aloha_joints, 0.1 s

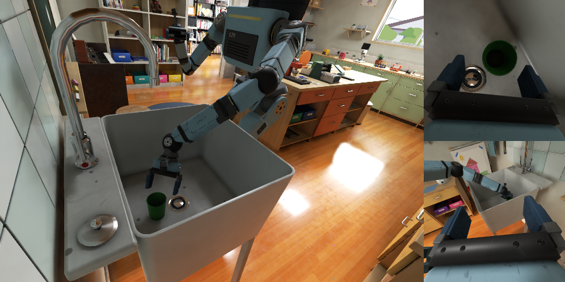R joints 22 28 -20 134 -107 52 -16, 464 -101 572, 36 93 -7, 93 -36 0, 94. L joints 69 32 -115 52 51 -48 -80, 759 469 122, 39 43 -81, 74 -68 0, 94. Torso joints 282. Camera 928 971 682, -50 -68 -54, -85 52 12
[1.211, 0.552, -2.005, 0.903, 0.890, -0.832, -1.390, 1.00, 0.380, 0.488, -0.347, 2.336, -1.864, 0.909, -0.279, 1.00, 0.282]

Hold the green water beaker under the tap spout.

[1.183, 0.520, -2.000, 0.821, 0.906, -0.744, -1.491, 1.00, 0.381, 0.488, -0.347, 2.336, -1.864, 0.909, -0.280, 1.00, 0.282]
